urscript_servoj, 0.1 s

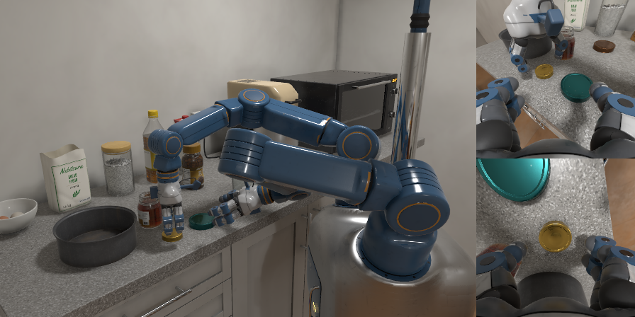R joints 23 64 55 81 -68 77 -62, 559 -108 56, -1 3 -100, -29 96 4, 75, tips 0 -50 116, 15 48 117, -15 49 117. L joints -7 76 43 130 30 -105 40, 417 -125 84, 93 -13 -34, -14 -99 -1, 92, tips 0 57 116, 15 -58 118, -15 -57 118. Torso joints 216. Camera 366 884 551, 0 -95 -31, -100 0 -1
servoj([0.4074, 1.1149, 0.9570, 1.4086, -1.1945, 1.3384, -1.0759]) # right
rq_move(87) # right
set_thumb([0.000, -0.050, 0.116]) # right
set_index([0.015, 0.048, 0.117]) # right
set_middle([-0.015, 0.049, 0.117]) # right
servoj([-0.1273, 1.3277, 0.7586, 2.2613, 0.5230, -1.8274, 0.6895]) # left
rq_move(50) # left
set_thumb([0.000, 0.057, 0.116]) # left
set_index([0.015, -0.058, 0.118]) # left
set_middle([-0.015, -0.057, 0.118]) # left
set_torso([0.216])

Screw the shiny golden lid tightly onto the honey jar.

servoj([0.4166, 1.1500, 0.9352, 1.4166, -1.2247, 1.3024, -1.0660]) # right
rq_move(110) # right
set_thumb([0.000, -0.044, 0.116]) # right
set_index([0.015, 0.042, 0.117]) # right
set_middle([-0.015, 0.044, 0.117]) # right
rq_move(46) # left
set_thumb([0.000, 0.059, 0.116]) # left
set_index([0.015, -0.057, 0.118]) # left
set_middle([-0.015, -0.057, 0.117]) # left
